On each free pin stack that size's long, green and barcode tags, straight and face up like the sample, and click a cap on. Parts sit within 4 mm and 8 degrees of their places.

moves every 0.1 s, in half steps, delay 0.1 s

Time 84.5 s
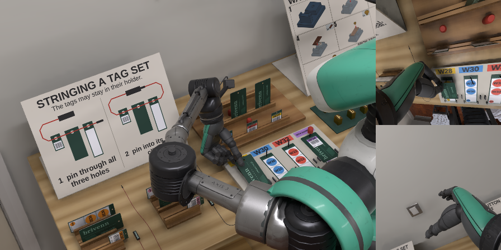C544 R545672554408535520509469595096t515488623i521606624m504606625r487607622l472604602e656709542 L513779501564554445553417482000t514461625i517448626m507455564r490458558l479459552e479718440

Lt500500501i500499500
Lt500501500i500498501
Lt500502500i499497501
Lt500502499i499496501
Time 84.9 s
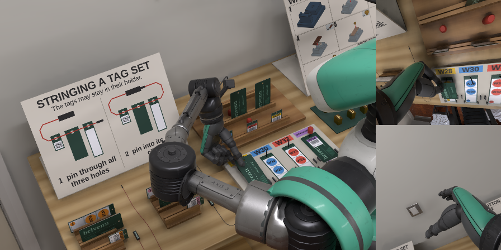C544 R545672554408535520509469595096t515488623i521606624m504606625r487607622l472604602e656709542 L513779501564554445554418482000t513463625i516447626m507455564r490458558l479459552e479718440

Lt501505499i499493500m500500502r500500501l500500501
Lt501505499i499492499m500501505r500500503
Lt501503500i499494499m500500506r500500504l500502505
Lm500500506r500500504
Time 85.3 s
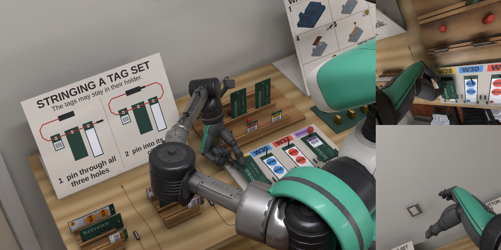C544 R545672554408535520509469595096t515488623i521606624m504606625r487607622l472604602e656709542 L513779501564554446554418482005t514468625i516441626m507456569r490458560l478460554e479718440

Lt501499500m500500502r500500503l500500503
Lm499500502r500500502l501500502
Lm499500502r500500502
L490498497l500500502
L483498493r500501501l500500502
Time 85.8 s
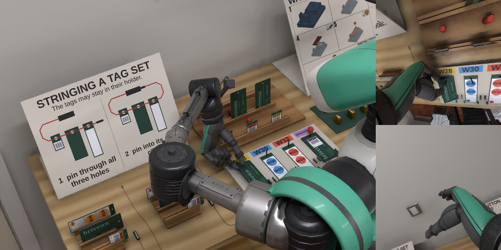C544 R545672554408535520509469595096t515488623i521606624m504606625r487607622l472604602e656709542 L513779501564554445554418482005t515467625i515439626m506456573r490458564l479461558e479718440

L482492492m500501501r500501501l500500501
L485484494
L490468494r500501501
L497454496502500501500t500502500i500499500
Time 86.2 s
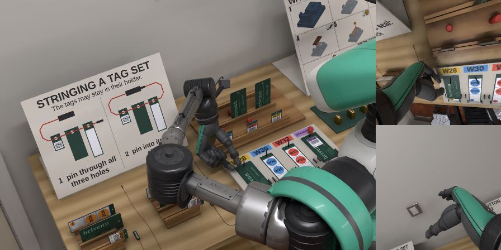C544 R545672553408535520509469595096t515488623i521606624m504606625r487607622l472604602e656709542 L510777499564554446554418482005t515467625i515439626m506457574r490459565l478461560e477716438

L502446505510504503500
L502442517522506505500e492466489
L502440529531508506500i500499500e493462484
L502436533535510508500
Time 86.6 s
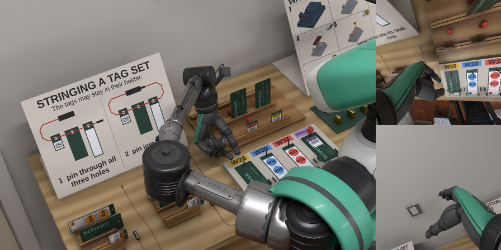C544 R545672554408535520509470595096t515488623i521606624m504606625r487607622l472604602e656709542 L510766502561561450556422472007t515469625i516438626m506457574r490460566l478461560e476710435

L501440539536510509500
L503450543536510509500
L503458548536510506500
L501466551536510506500
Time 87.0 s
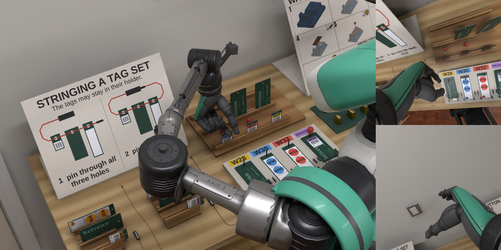C544 R545672553408535520509469595096t515488623i521606624m504606625r487607622l472604602e656709542 L510755511553576463557436449007t515469625i516438626m506457574r490460566l478461560e475705433

L498474556536510509500
L501480560536510509500
L502488563537510507500
L501496564537508507500e502506505
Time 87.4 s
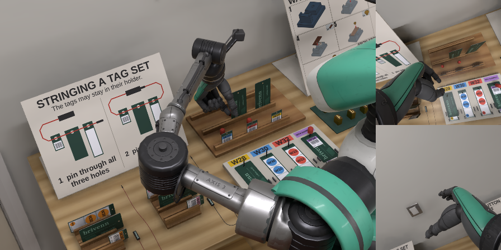C544 R545672553408535520509469595096t515488623i521606624m504606625r487607622l472604602e656709542 L510750524546586481555455430007t515469625i516438626m506457574r490460566l478461560e476705434

L500498566537508507500e502508505
L500498566539510508500e502510508
L500502566539510508500
L500510562536508509500
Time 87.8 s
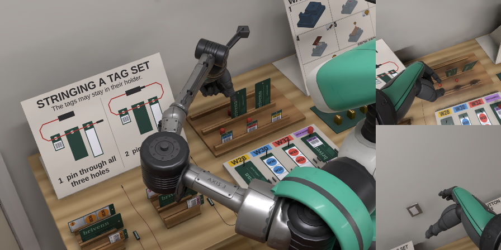C544 R545672554408535520509470595096t515488623i521606624m504606625r487607622l472604602e656709542 L509750538541591501552478417007t515469625i516438626m506457574r490460566l478461560e477707436

L501528547527506506500
L501540531517504503500
L499532513
hold
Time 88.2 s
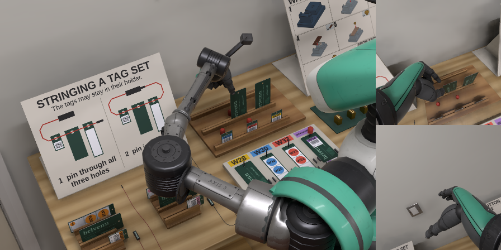C544 R545672554408535520509469595096t515488623i521606624m504606625r487607622l472604602e656709542 L509755548538592515548494413007t515469625i516438626m506457574r490460566l478461560e477712437

hold
L501500498
L503504499
L506516501502500501500
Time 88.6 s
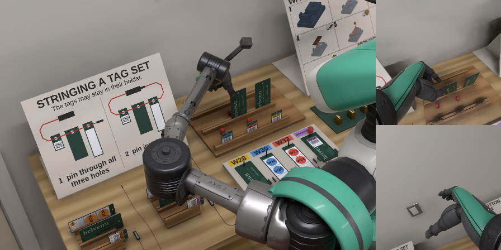C544 R545672553408535520509469595096t515488623i521606624m504606625r487607622l472604602e656709542 L509756548538591515549494413007t515469625i516438626m506457574r490460566l478461560e477713437

L511528501t500496500i500503500
L512532502t500494500i500505500
L513526505501500498500i500505500
L508516502t500494500i500506500
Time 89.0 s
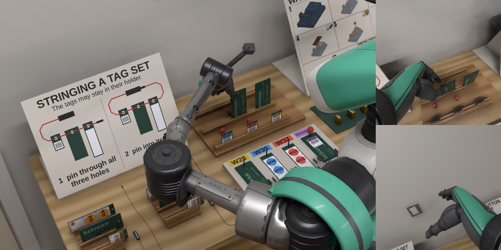C544 R545672554408535520509469595096t515488623i521606624m504606625r487607622l472604602e656709542 L511762548537591516549495413001t515465625i516441626m506457574r490460566l478461560e478716438

Lt501495500i501506500
L500500500t500495500i501506500
Lt500497499
Lt500493497i501508497m500500499r500500499l500500499
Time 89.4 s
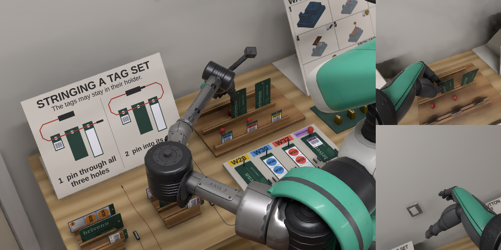C544 R545672553408535520509469595096t515488623i521606624m504606625r487607622l472604602e656709542 L512763549538591516549495413000t515460625i516447626m506457574r490460566l478461560e478716438

Lt501491497m500500497r500500497l501500497
Lt501489497i501507498
Lt501490497i501505498m500500497r500500497l501499497
L501494498m500500497r500500497l500500498
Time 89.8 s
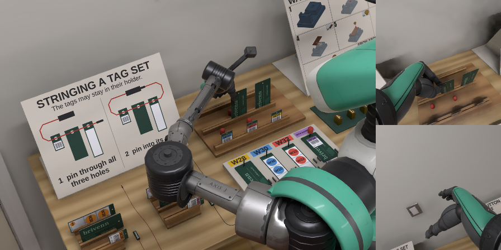C544 R545672554408535520509469595096t515488623i521606624m504606625r487607622l472604602e656709542 L512763549538591516549495413000t515461625i517449625m506457571r490460563l479461557e478716438

L500466500t501491497i501507497m500500497l500500498e500478500
L501436498496500500500i501508497m500500497r500500497l500500498e502464501
L508422486486496497500e506456506
L517430470476492494500m500500497r500499498l500499498e509456509
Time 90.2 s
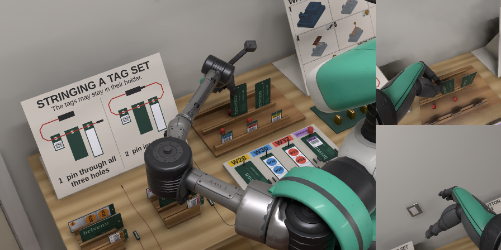C544 R545672554408535520509469595096t515488623i521606624m504606625r487607622l472604602e656709542 L512754548538591514549493413000t515459624i516448626m506456568r490460560l479460554e478710439

L519450462468490491500e510462510
L518474460466490490500e511474513
L519492458465490489500m500499499r500499499l500499499e510484510
L519502458465490489500e511488513
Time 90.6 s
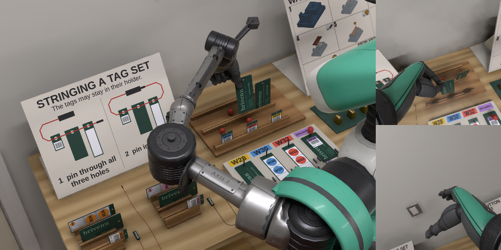C544 R545672554408535520509470595096t515488623i521606624m504606625r487607622l472604602e656709542 L516746540544590498554472421000t515459624i516448626m506456565r490459558l478459553e480704441

L517508457465490492500
L518512455465488492500
L517512457465488489500
L517514457465490489500
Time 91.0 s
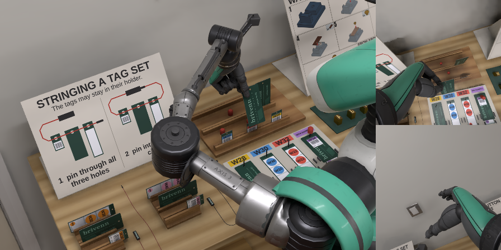C544 R545672554408535520509469595096t515488623i521606624m504606625r487607622l472604602e656709542 L520747530551584480557450435000t515459624i516448626m506456565r490458558l478459552e482703443

L517518457465490489500
L519522458466490490500
L517528457466490490500
L518534455466490490500
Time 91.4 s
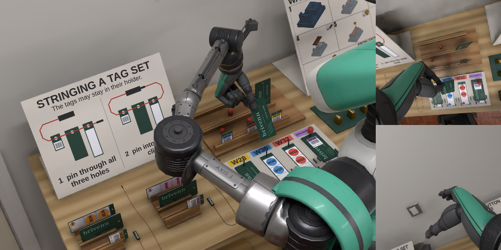C544 R545672554408535520509469595096t515488623i521606624m504606625r487607622l472604602e656709542 L524751521559573466557432454000t515459624i516448626m506456565r490458558l478459552e483706445

L517548457466488490500e504520509
L516562459468490491500
L514564467474492493500
L511556476481494494500
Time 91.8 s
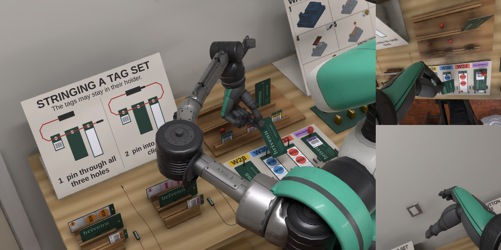C544 R545672553408535520509469595096t515488623i521606624m504606625r487607622l472604602e656709542 L528761511566560455555420475000t515459624i516448626m506456565r490458558l478459552e483711446

L505532487
L502512497
hold
hold
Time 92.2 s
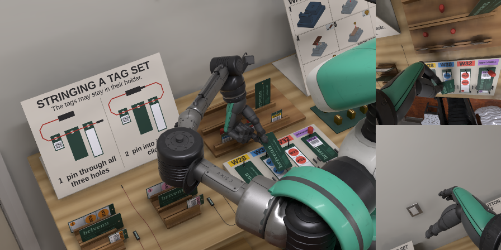C544 R545672554408535520509469595096t515488623i521606624m504606625r487607622l472604602e656709542 L529767509569555453554418481000t515459624i516448626m506456565r490458558l478459552e483714446

L501506498500504500500
L499516497500506500500
L499526497
L500530500500502500500
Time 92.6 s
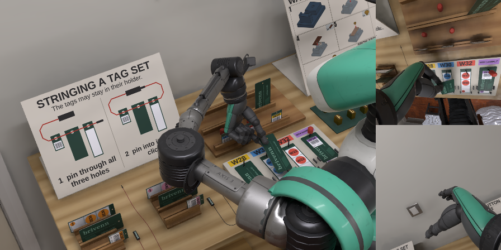C544 R545672554408535520509469595096t515488623i521606624m504606625r487607622l472604602e656709542 L529769509567555451553418480000t515459624i516448626m506456565r490458558l478459552e483716446

L500532500
L500530500
L501524498
L501518498
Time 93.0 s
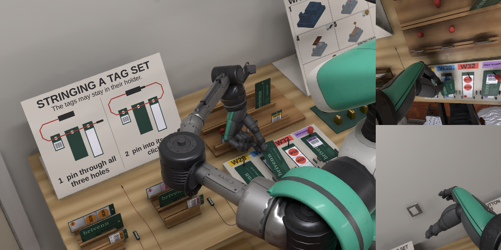C544 R545672554408535520509469595096t515488623i521606624m504606625r487607622l472604602e656709542 L529776509567555450553418480000t515459624i516448626m506456565r490458558l478459552e484719447

L500516500
L500514500
L500508500t502492498
hold
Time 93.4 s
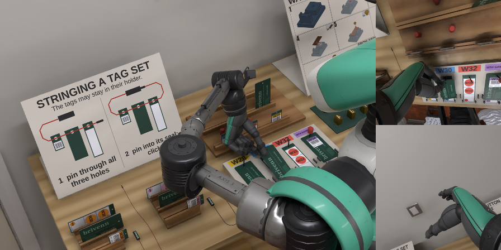C544 R545672554408535520509469595096t515488623i521606624m504606625r487607622l472604602e656709542 L529779509567555450553418480000t515459624i516447626m506456565r490458558l478459552e484720447

hold
hold
Lt502496499i501504499
Lt500501500i500501500
Li500499500
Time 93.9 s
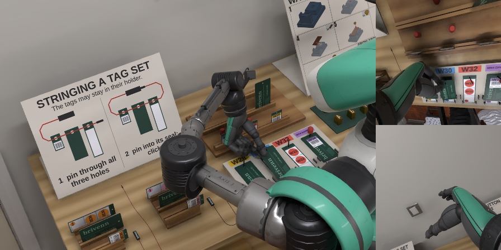C544 R545672554408535520509469595096t515488623i521606624m504606625r487607622l472604602e656709542 L529779509567555450553418480000t515459625i516446626m506456565r490458558l478459552e484720447

Lt500502500
Lt500502500i500498500
Lt500503500i499497500
Lt500506500i499493500m500501503r500500502l500501502
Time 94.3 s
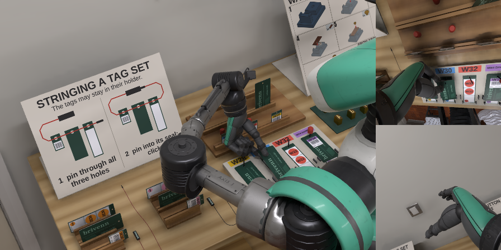C544 R545672554408535520509469595096t515488623i521606624m504606625r487607622l472604602e656709542 L529779509567555451553418480000t514462625i516445626m506455565r490458558l478459552e484720447

Lm500502504r500500504l500500503
Lm500500503r500501503l501502505
Lm500500502l500500503
Lm500500502r500500502l500500502
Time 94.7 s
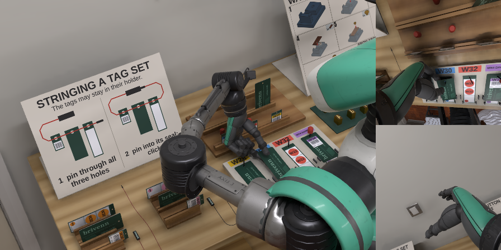C544 R545672554408535520509469595096t515488623i521606624m504606625r487607622l472604602e656709542 L529779509567555451553418480004t514467625i516439626m506456568r490459561l479460556e484720447

Lt501500500m500500502r500500502l500500502
L495500497m500500502
L485498494m500500502r500500502e494492494
L482494492m500500502r500500502l500500501
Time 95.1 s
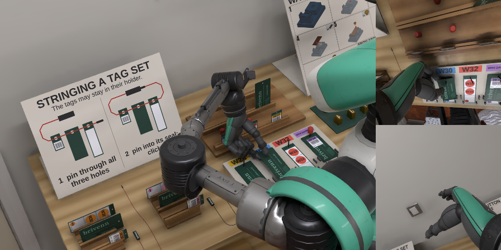C544 R545672554408535520509470595096t515488623i521606624m504606625r487607622l472604602e656709542 L528779508567555451553418480005t515467625i515439626m506457571r490459563l478460558e484720446

L483488493m500500502
L490478494m500500502r500500502l501501501
L494460494m500500502r500501501
L499448502505502503500t500502500i500499500
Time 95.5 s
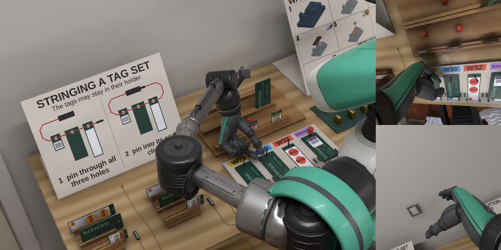C544 R545672554408535520509469595096t515488623i521606624m504606625r487607622l472604602e656709542 L525774507567555451553418480005t515467625i515439626m506457574r490459566l479461560e482717444

L502444513516504504500
L505442524524508506500
L503438531530510508500
L504440539534512510500e498460495
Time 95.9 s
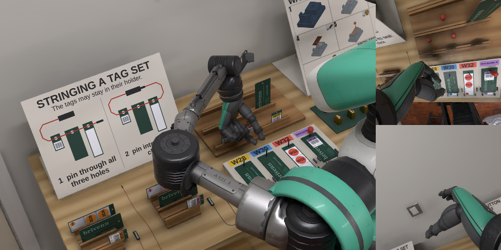C544 R545672553408535520509469595096t515488623i521606624m504606625r487607622l472604602e656709542 L526763512562566457555425465007t515469625i516438626m506457574r490460566l479461560e481711443

L503446543535510511500
L505454549535510511500
L503462552536510509500
L503470557535510508500
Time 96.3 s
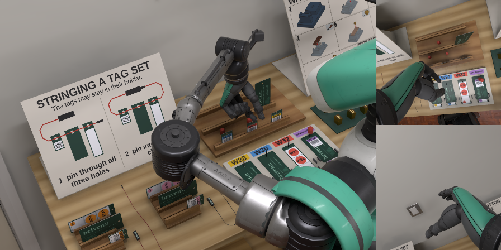C544 R545672554408535520509469595096t515488623i521606624m504606625r487607622l472604602e656709542 L526753522553579471557441443007t515469625i516438626m506457574r490460566l479461560e481705443

L504476559535510508500
L503486564535510511500
L504492566535510511500
L503496568536510509500
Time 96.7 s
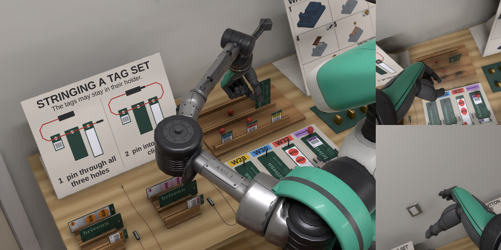C544 R545672553408535520509469595096t515488623i521606624m504606625r487607622l472604602e656709542 L526750536546588488555461426007t515469625i516438626m506457574r490460566l479461560e483705445

L502498570536510509500e509504512
L502502570536510509500
L502506570536510509500
L502518558530508508500
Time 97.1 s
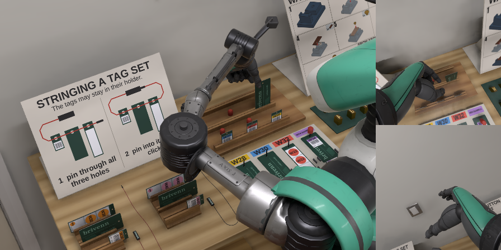C544 R545672553408535520509469595096t515488623i521606624m504606625r487607622l472604602e656709542 L526750552540592507550485415007t515469625i516438626m506457574r490460566l479461560e486707448

L502536538522506505500
L501538519512502502500
L502522505
hold
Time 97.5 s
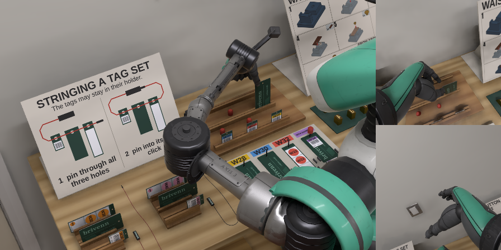C544 R545672554408535520509470595096t515488623i521606624m504606625r487607622l472604602e656709542 L526756557538591515549494413007t515469625i516438626m506457574r490460566l479461560e486711450

hold
L500502500
L502508501
L508522502502502501500
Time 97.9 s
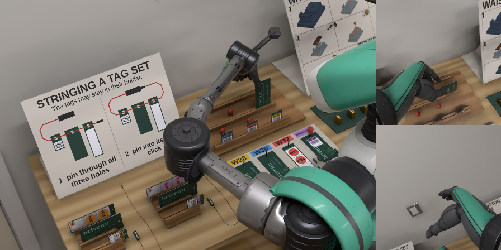C544 R545672553408535520509469595096t515488623i521606624m504606625r487607622l472604602e656709542 L527757557538591515549495413007t515469625i516438626m506457574r490460566l479461560e486711450

L511530504t500493500i501507500
L514532503
L510522503t500493499i501508499e506504506
Lt500494499i501507499
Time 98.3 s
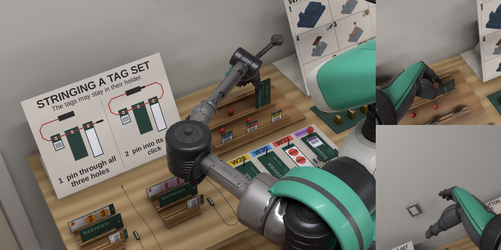C544 R545672554408535520509470595096t515488623i521606624m504606625r487607622l472604602e656709542 L529763558537591516548495412000t515463625i516445626m506457574r490460566l479461560e487714451

Lt500495500
Li500503500
Lt500498499i500503499
Lt501494497i501507497m500500497r500500497l500500498
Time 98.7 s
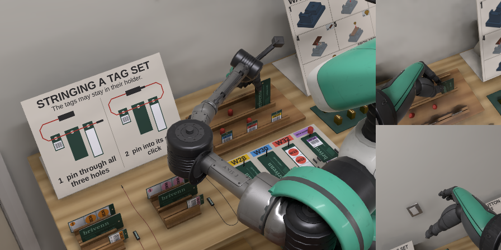C544 R545672553408535520509469595096t515488623i521606624m504606625r487607622l472604602e656709541 L529763558537591516548496412000t515460625i517447626m506457574r490460566l479461560e488713451

hold
Lt501491497i502508497m500500497r500500497l501500497
Li501508498m500500497r500500497
L500482500t500492498m500500497l501500497
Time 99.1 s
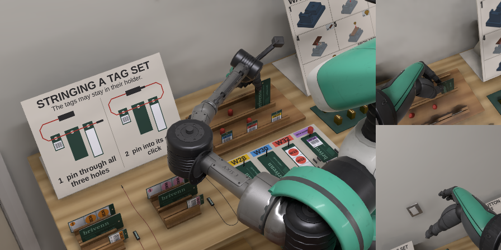C544 R545672554408535520509469595096t515488623i521606624m504606625r487607622l472604602e657709541 L529763558537591516548496412000t515460624i517448626m506456571r491460562l479461557e488713451

L500452500498500499500m500500497r500500497
L504428493492496498500
L512422479481492494500m500500497r499499498l500499498
L517438466473490492500
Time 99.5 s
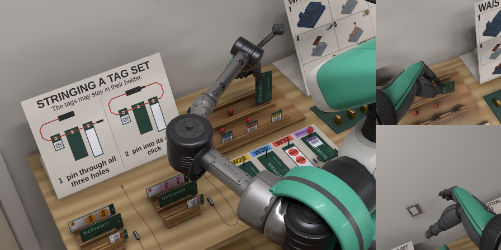C544 R545672554408535520509469595096t515488623i521606624m504606625r487607622l472604602e656709541 L530751556539591511550489414000t515460625i517449625m506456567r491460559l479461554e488708451

L518462460466490490500e514466508
L517484457465490489500m500499498r500499499l500499499
L518498455465490489500
L516506454466490490500
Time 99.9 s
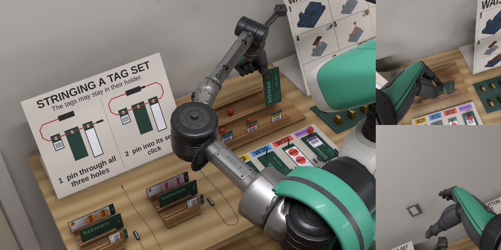C544 R545672554408535520509469595096t515488623i521606624m504606625r487607622l472604602e656709542 L534746547546589493555466424000t515460625i517449625m506456564r490459558l479459553e491703453

L514510455465490492500
L514512455464490491500
L515514456465488489500
L515516456466488490500
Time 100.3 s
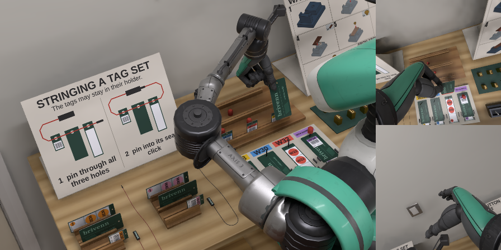C544 R545672554408535520509469595096t515488623i521606624m504606625r487607622l472604602e656709542 L538748537553581476557445439000t515460625i517449625m506455564r490459558l479459552e492704455

L514520455466490490500
L514524455465490489500
L515530453464490491500e507512508
L516542454465490492500
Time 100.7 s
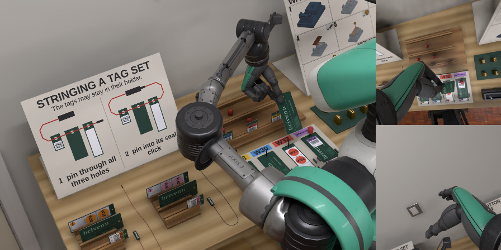C544 R545672553408535520509469595096t515488623i521606624m504606625r487607622l472604602e656709542 L541752527561570462557428459000t515460625i517449625m506455564r490459558l479459552e493707456

L515556456468490491500
L513564461471490491500
L509562471476492494500t502491497r500499499
L505546482486496497500
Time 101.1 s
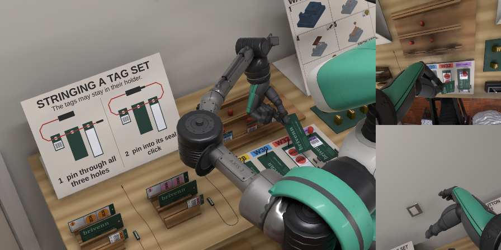C544 R545672554408535520509469595096t515488623i521606624m504606625r487607622l472604602e656709542 L544764519568557454554419479000t515460625i517449625m506455564r490459558l479459552e493714456

L502522492
L501504498
hold
hold
L498510499
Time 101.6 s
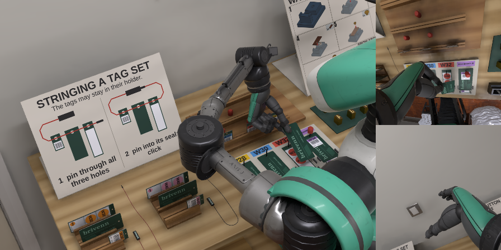C544 R545672553408535520509469595096t515488623i521606624m504606625r487607622l472604602e656709542 L545767518568556452554418481000t515460624i517449625m506455564r490458557l479459552e493716456

L497522498
L497528496
L500530500
L500530500
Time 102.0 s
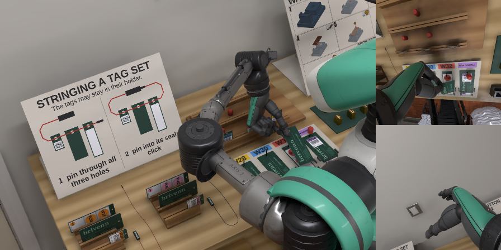C544 R545672554408535520509469595096t515488623i521606624m504606625r487607622l472604602e656709542 L544772517568556452554418481000t515460624i517449625m506455564r490458557l479459552e493719456

L500530500
L500524500e500504500
L501518498
L501514498
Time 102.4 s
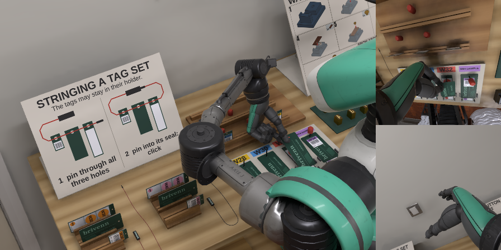C544 R545672554408535520509469595096t515488623i521606624m504606625r487607622l472604602e656709542 L544777517568555452554418481000t515461625i517449625m506455564r490458557l479459552e494720456

L500512500
L500508500i501506498
L501504498
hold
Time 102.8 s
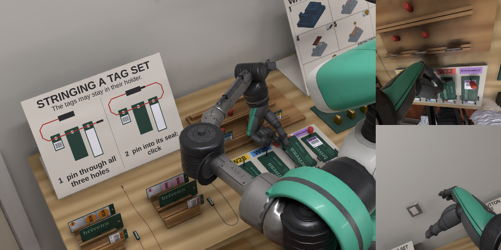C544 R545672554408535520509469595096t515488623i521606624m504606625r487607622l472604602e656709542 L544779517568555452554418481000t514462625i517449625m506455564r490458557l479459552e494721456

hold
Lt502492498i501504499
Lt501497499i500501499
Lt500501500i500499500
Lt500501500
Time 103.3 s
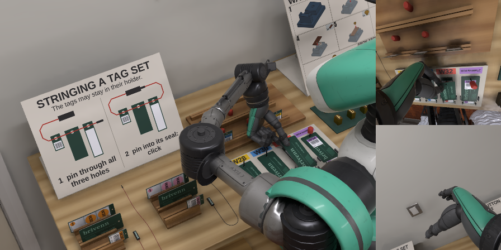C544 R545672554408535520509469595096t515488623i521606624m504606625r487607622l472604602e656709542 L544780517568555452554418482000t514463625i517448626m506455564r490458557l479459552e494721456

Lt500501500i499498501
Lt500501500i499496501
Lt501504499i499490500m500500502r500500501l500500501
Lt501505499i499491499m500501505r500501502l500502503
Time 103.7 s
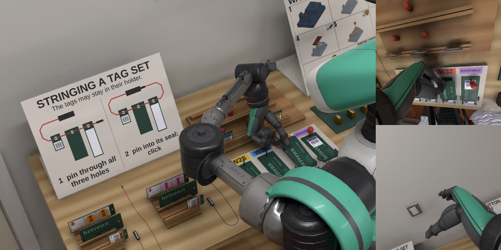C544 R545672554408535520509469595096t515488623i521606624m504606625r487607622l472604602e656709542 L544780517568556452554418481000t514465625i516446626m506455564r490458557l479459552e494721456

Lt501503499m500501506r500502506l501503503
Lt501500500i499497500m500499504r500501505l500501504
Lt500499500m500499503l500500503
L490498497m500500502r500500503l500499503
